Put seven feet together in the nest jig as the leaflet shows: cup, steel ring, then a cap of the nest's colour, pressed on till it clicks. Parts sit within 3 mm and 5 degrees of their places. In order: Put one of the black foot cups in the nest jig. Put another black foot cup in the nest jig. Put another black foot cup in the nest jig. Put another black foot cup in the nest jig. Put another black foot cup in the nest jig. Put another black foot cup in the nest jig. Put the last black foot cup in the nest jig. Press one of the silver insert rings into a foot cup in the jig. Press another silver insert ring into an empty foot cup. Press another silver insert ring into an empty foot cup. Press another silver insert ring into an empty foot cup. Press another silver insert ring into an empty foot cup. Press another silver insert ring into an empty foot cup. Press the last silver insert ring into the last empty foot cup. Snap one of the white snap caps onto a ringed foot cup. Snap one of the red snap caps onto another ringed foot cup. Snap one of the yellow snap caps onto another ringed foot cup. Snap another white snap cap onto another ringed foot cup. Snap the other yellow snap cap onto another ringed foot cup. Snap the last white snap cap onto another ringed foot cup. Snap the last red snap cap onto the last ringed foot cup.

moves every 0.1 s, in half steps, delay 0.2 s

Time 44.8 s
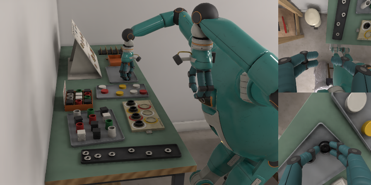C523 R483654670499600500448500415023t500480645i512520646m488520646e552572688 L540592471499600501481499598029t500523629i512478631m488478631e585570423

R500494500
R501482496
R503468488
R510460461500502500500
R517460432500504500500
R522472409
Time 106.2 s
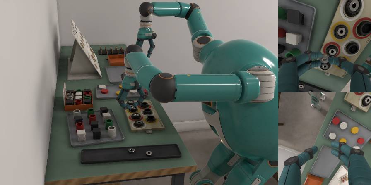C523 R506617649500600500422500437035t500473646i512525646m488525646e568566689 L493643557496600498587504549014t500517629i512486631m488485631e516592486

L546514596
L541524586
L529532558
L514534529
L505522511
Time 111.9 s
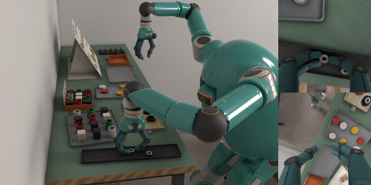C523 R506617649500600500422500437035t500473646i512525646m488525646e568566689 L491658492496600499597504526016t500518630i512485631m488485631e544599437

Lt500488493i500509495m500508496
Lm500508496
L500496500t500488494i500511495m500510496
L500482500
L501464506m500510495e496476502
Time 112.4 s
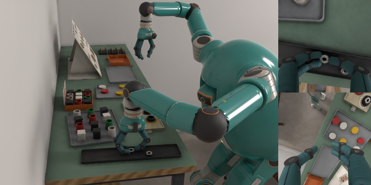C523 R506617649500600500422500437035t500473646i512525646m488525646e568566689 L491658492496600499597504526014t500517629i512485631m488486630e544599437

L507448526i500511494
L512440551
L516450576
L520470593
L523486599
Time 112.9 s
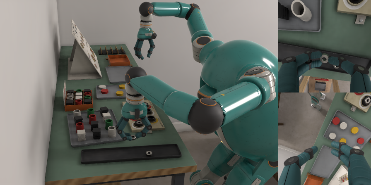C523 R506617649500600500422500437035t500473646i512525646m488525646e568567689 L493645502496600499597504526014t500517629i512486631m488486631e539593442

L523494602
L523498602
L523500602
L523500602
L522500604e460492584
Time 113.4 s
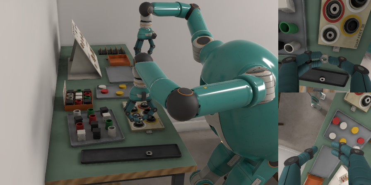C523 R506617649500600500422500437035t500473646i512525646m488525646e568567689 L500643529496600499597504526014t500517629i512486631m488486631e526593459

L523502602
L523506599
L520516595
L520526585
L513532557
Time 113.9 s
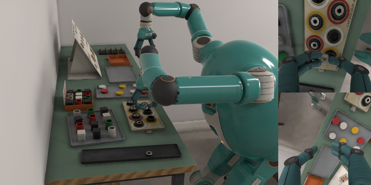C523 R506617649500600500422500437035t500473646i512525646m488525646e568567689 L506645556497600499597504526014t500517629i512486631m488486631e517593483

L505532528
L502522508
hold
hold
hold
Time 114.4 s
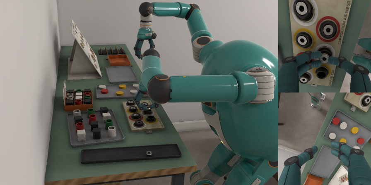C523 R506617649500600500422500437035t500473646i512525646m488525646e568567689 L508651565497600499597504526014t500517629i512486631m488486631e516596490

L500502500t500490495i500510494m500509495
L500504500t500492497i500509495m500508496
L501508498t500493497i500508495m500507496
L501508498
L498506499t500494497i500507496m500506497
hold
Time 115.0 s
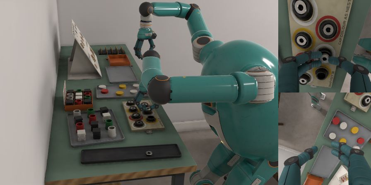C523 R506617649500600500422500437035t500473646i512525646m488525646e568567689 L508652564497600499597503526014t500517629i512486631m488486631e516597490

hold
L500500500m500505497
Lt500496498i500505497m500504498
L500502500t500499499i500502499m500501499
Lt500501500i500499500m500499500
Lt500502500i500498500m500498500
L500498500t500504500i500496500m500496500
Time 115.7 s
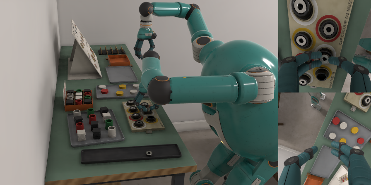C523 R506617649500600500422500437035t500473646i512525646m488525646e568567689 L508653564496600499597504526015t500518629i512486631m488486631e516597490

L500496500t500505500i500495500m500495500
L500492500t500505500i500493500m500494500
L501482496t500502500i500495500
L499472487
L499466458500502500500i500499500
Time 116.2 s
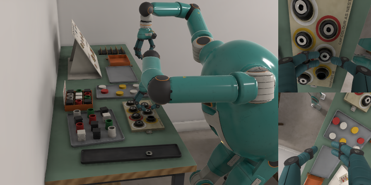C523 R506617649500600500422500437035t500473646i512525646m488525646e568567689 L508651564496600499597504526027t500523629i512479631m488479631e516596490

L499464430500506500500
L500474406500506500500
L501486397498506499500
L501496395498506499500
L498498395498506499500
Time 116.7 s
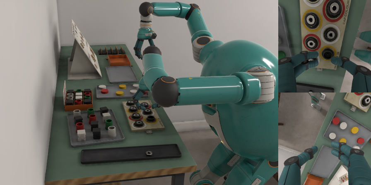C523 R506617649500600500422500437035t500473646i512525646m488525646e568567689 L507643545496600499597504522028t500523629i512478631m488478631e520593471

L498500395500506500500
L499500393500506500500
L499500393498506499500
L499502393498504499500
L500506396498504499500e572490428
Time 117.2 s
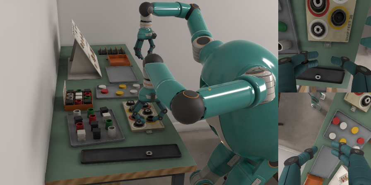C523 R506617649500600500422500437035t500473646i512525646m488525646e568567689 L507643516496600500599504516028t500523629i512478631m488478631e534593446

L500514399500506500500e574492436
L499532408500506500500e570502446
L501548423498506499500
L500548454
L499542483
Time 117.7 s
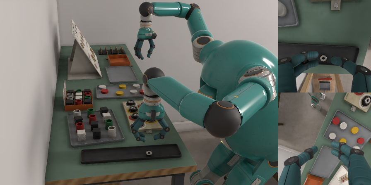C523 R506616649500600500422500437035t500473646i512525646m488525646e569566689 L507649491496600500599504511028t500523629i512478631m488478631e553593430

L498524496
hold
hold
hold
L502510501t500495501i500505500m500505500
L501520498
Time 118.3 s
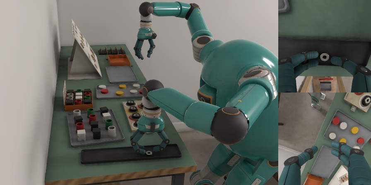C523 R506617649500600500422500437035t500473646i512525646m488525646e568566689 L506655489496600499599504511028t500523629i512478631m488478631e554595429

Li500505500m500505500
L500502500t500497500i500505500m500505500
Li500505500m500505500
Lt500497500i500505500m500505500
Lt500502500i500506500m500500499
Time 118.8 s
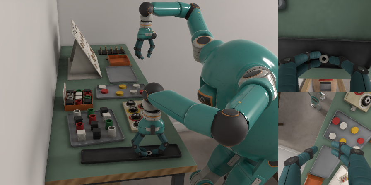C523 R506617649500600500422500437035t500473646i512525646m488525646e568566689 L507658489496600499599504511016t500518630i512485631m488485631e554596429

Lt500496497i500503498m500504498
Lt500491494i500506495m500507496
L500496500
L500482500t500490495i500507496m500508496
L499466504
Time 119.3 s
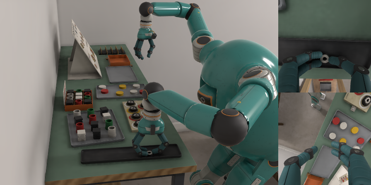C523 R506617649500600500422500437035t500473646i512525646m488525646e568566689 L507657489496600499599504511014t500517629i512487631m488486631e554596429

L502450526
L504442548
L504450573
L505468590e435490550
L506484598e429494563
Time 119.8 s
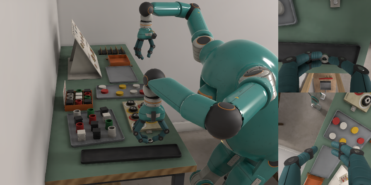C523 R506617649500600500422500437035t500473646i512525646m488525646e568566689 L507645498496600499599504511014t500517629i512486631m488486631e548593434

L507494601
L507498601
L507500601
L506502603502500501500
L505508600
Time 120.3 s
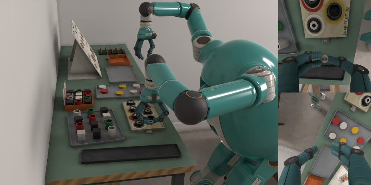C523 R506617649500600500422500437035t500473646i512525646m488525646e568566689 L509643525496600499599504511014t500517629i512486631m488486631e529593453

L505518593
L505526583
L504530555
L502530526
L500520507t500491496i500508496m500509495
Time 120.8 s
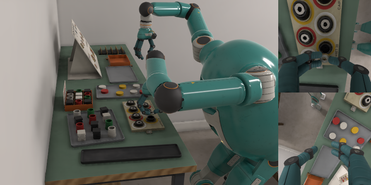C523 R506617649500600500422500437035t500473646i512525646m488525646e568566689 L511648548496600499599504511014t500517629i512486631m488486631e519596473

L500508500
hold
hold
L500502500
L497504501t500493497i500506497m500508496
L497508501t500494497m500507496
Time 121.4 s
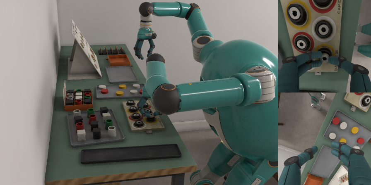C523 R506617649500600500422500437035t500473646i512525646m488525646e568566689 L511651548496600500599504511014t500517630i512486631m488486631e519598474

L500510500t500495498
Li500505497
Lm500506497
hold
Lt500496498
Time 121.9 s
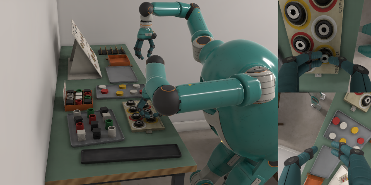C523 R506617649500600500422500437035t500473646i512525646m488525646e568566689 L511652548496600500599504511014t500517630i512486631m488486631e519599474

R500502500t500496500i500505500m500505500 Lt500497499i500503498m500505498
R495514497t500495500i500506500m500506500 L500502500t500499499i500501499m500502499
R487530494 Lt500501500i500499500m500499500
R479550488500502500500 Lt500502500i500498500m500498500
R472568484500504500500t500499500 L500498500t500504500i500496500m500496500
R468582483502504501500 L500496500i500496500m500496500
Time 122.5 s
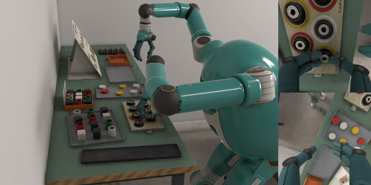C523 R504621648500600500422500438045t500469646i512530646m488530646e566567689 L511653548496600500599504511015t500518629i512486631m488485631e519599474

R468586483502504501500 L498492499i500496500
R472584484499504502500 L499482497
R477578487499504502500 L503470488500498500500t500499501e502474489
R484562492 L513458463500494500500
R493542496 L521450437500492500500t500499500
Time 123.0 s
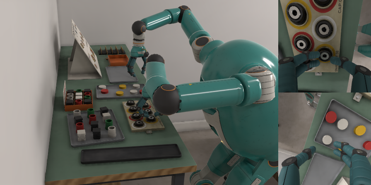C523 R497643644500600500420500441046t500468646i512531646m488531646e554571688 L511650548496600500599504511023t500521629i512481631m488481631e519596473

R499520497 L527452417499490497500
L531462407499488497500
L533472404499486497500
L532476401499488497500
L533476400498488499500
